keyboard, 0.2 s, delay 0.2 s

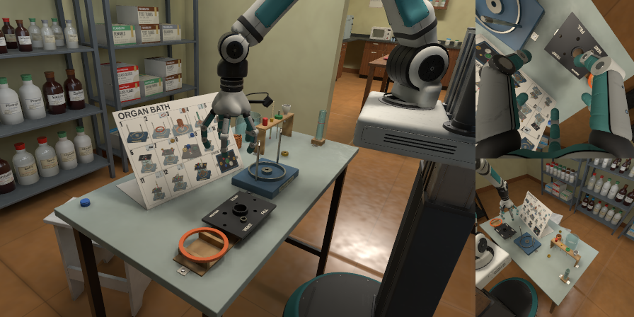R -6 339 813, 1 100 1, -73 1 -68, 113, tips 0 -70 148, 58 -19 148, 36 50 148, -36 50 148, -58 -19 148. Base. Camera 552, 2 43 90, 100 -5 0

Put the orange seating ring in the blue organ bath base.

> a11 f24 s39 e5 z18
